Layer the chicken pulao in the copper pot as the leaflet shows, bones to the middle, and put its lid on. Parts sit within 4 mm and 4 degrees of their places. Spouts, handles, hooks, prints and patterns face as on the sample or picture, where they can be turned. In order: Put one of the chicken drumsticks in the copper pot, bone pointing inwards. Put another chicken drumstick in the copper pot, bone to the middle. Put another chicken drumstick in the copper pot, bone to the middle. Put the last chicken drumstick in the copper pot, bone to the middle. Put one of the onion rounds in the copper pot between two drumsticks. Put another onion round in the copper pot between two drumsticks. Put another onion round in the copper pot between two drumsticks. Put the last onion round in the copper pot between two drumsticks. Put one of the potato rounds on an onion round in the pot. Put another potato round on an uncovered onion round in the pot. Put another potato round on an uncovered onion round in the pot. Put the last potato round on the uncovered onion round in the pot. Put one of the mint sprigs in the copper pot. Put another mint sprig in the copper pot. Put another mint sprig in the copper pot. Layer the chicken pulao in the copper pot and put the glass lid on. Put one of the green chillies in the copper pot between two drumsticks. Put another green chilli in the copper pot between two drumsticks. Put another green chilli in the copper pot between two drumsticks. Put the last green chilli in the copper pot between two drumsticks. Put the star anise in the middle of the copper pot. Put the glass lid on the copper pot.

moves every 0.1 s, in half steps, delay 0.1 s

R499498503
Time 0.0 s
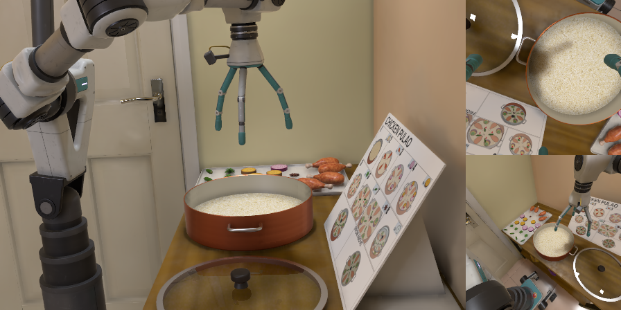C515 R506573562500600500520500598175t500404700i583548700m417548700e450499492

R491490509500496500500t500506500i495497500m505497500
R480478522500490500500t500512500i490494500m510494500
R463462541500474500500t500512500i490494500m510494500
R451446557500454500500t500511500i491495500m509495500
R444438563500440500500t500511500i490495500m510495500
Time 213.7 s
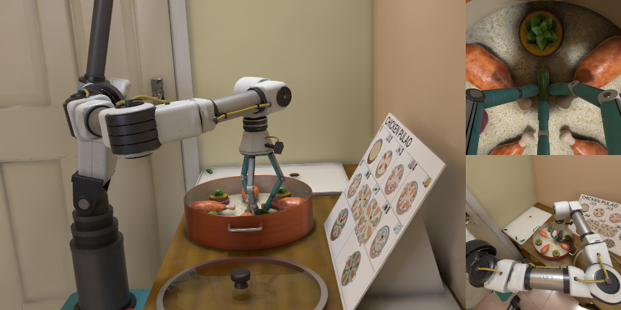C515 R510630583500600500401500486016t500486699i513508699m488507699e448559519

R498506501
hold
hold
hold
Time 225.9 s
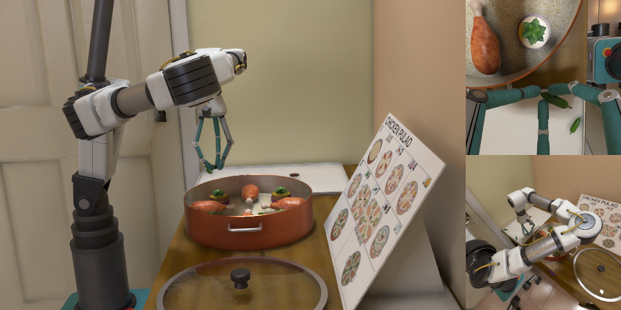C515 R484612630500600500423500564013t500489699i512507699m488506700e471542540

R542506387498520501500i499500500
R541514393497518499500e423528431
R536520404497514499500
R530520422497510499500t500501500i499499500
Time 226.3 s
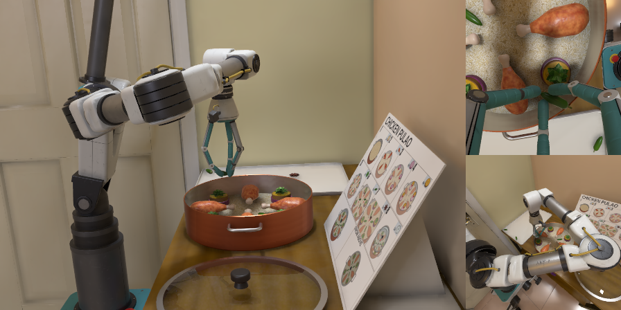C515 R492614610500600500431500573013t500489699i512507699m488506700e458547527

R522522440m502499499
R516518459
R508512477t500502499
R503508489499500498500i498499499
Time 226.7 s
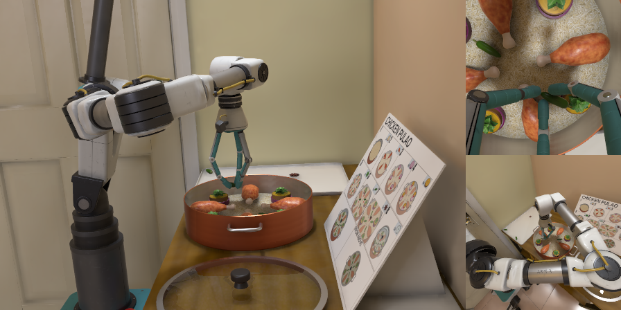C515 R496617600500600500434500575012t500490700i513507699m489506699e452550523

hold
Rt500499500
Rt500499500i499500500
Rt500498501i501501501m499501501
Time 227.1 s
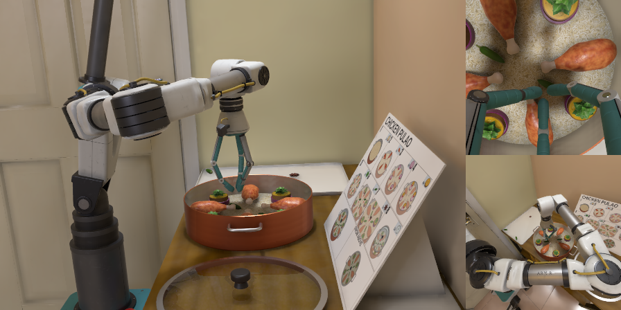C515 R496618598500600499434500575009t500490699i511506698m490506699e452551522

Rt500500501i500500501m501500500
Rt500501500m501500500
R498500501t500501500
R500512500500498500500t500498500i501501500m498501500
R499522498500496500500t500493500i504502500m495502500
R501528497500494500500t500492500i505503500m494503500
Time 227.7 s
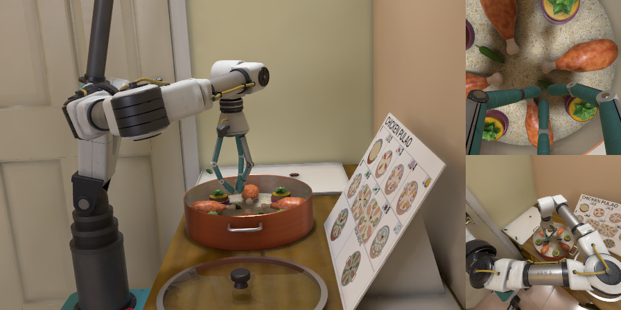C515 R496620598500600499433500574014t500487699i512507699m488507699e451552522

R502526499500494500500
R500518500
R500512500
hold
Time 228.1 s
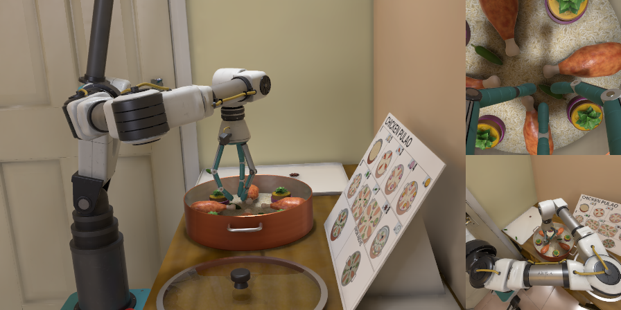C515 R496624598500600500431500573023t500482699i516509699m484509699e451553522

hold
hold
R497504504502498499500
R497514504
R497524504502496499500
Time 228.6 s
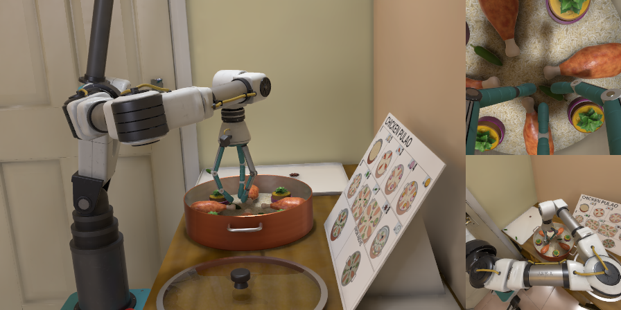C515 R496626598500600500431500572024t500482699i516509699m484509699e451554522

R499530503
R499526503
R499518503
R499508503499500498500
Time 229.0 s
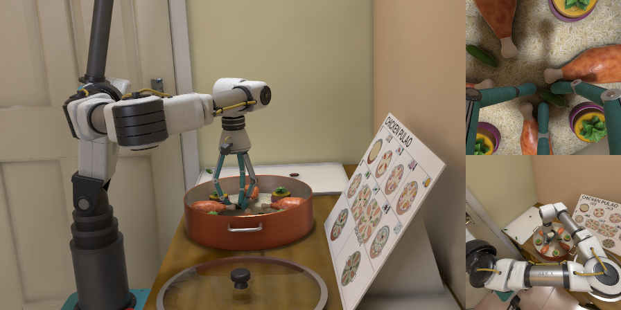C515 R497631598500600501430500571024t500482699i516509699m484509699e451556521

hold
hold
hold
Rt500505500i496498500m503498500
hold
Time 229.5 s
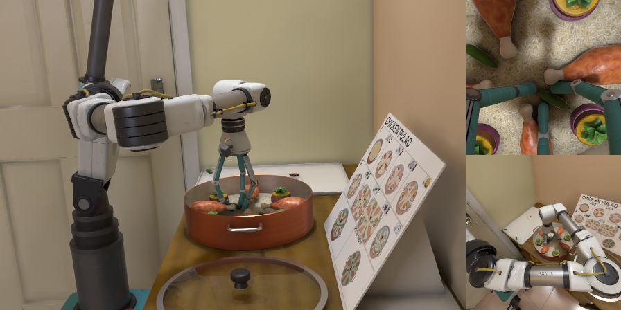C515 R497631598501600500430500571022t500483699i515509699m485509699e451556521

Rt500505500i496498500m503498500
Rt500503500i496498500m504498500
Rt500501500i499499500m501500500
Rt500501499i498499499
R498496501m501500499
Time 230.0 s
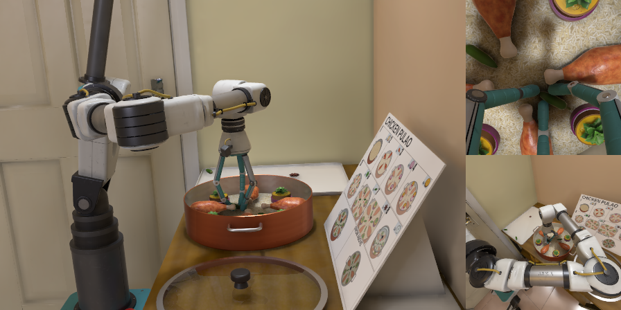C515 R497631598501600500430500571015t500487700i512507700m487507700e451556521

R498494501m501499499
R497490502500502500500
R496486505500504500500
R494488506498508501500
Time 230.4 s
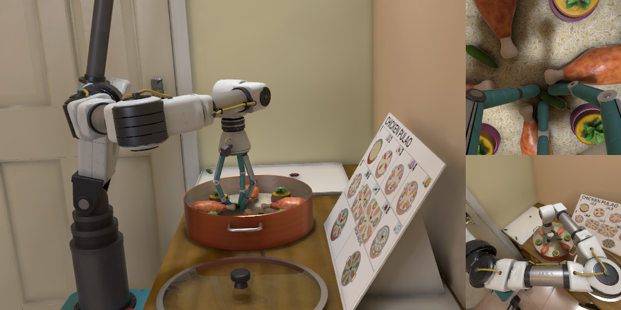C515 R497630598501600500430500572015t500487699i512507699m487507699e451556521

R494490506498510501500t500501500
hold
R497496502500506500500
R497498502500502500500m502500500
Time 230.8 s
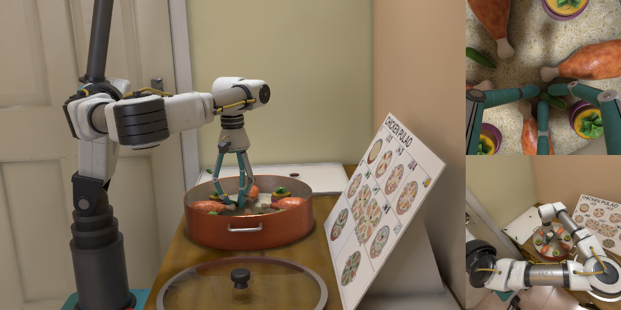C515 R496629598500600500434500575015t500487699i512507699m487507699e452555522

hold
hold
hold
R498502501
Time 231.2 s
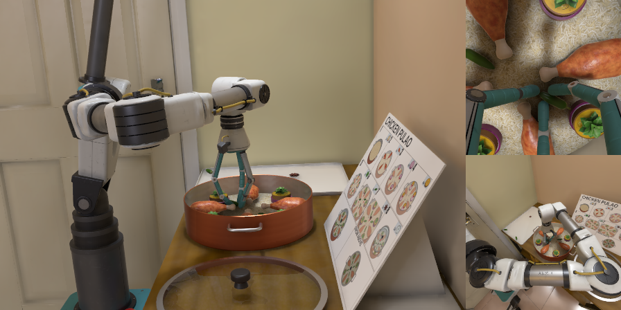C515 R496629598500600500434500575015t500487699i512507699m487508699e452555522

R500508500500502500500m501499499
R500508500
R499506503
R499502503
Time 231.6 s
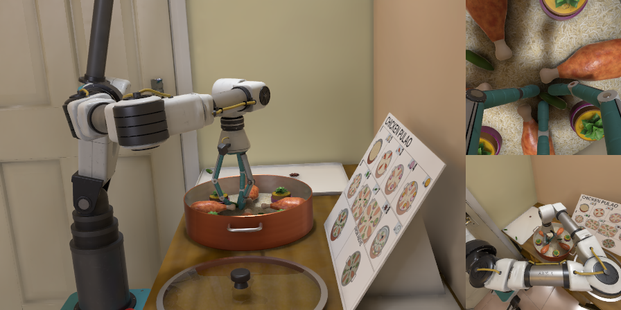C515 R496631598500600500435500576015t500487699i512507699m487507699e451556522

hold
hold
hold
Ri499499500
R497494502t500499500i500500501m500500501
